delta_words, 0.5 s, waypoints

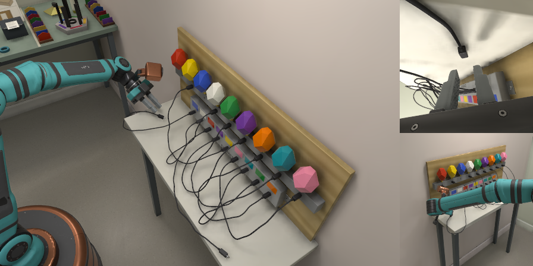R -184 891 998, 68 61 -39, 50 0 87, 22. Camera 1761, 0 72 69, 100 0 0

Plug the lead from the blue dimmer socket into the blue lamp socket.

R right 8 down 34 near 5 ccw 1
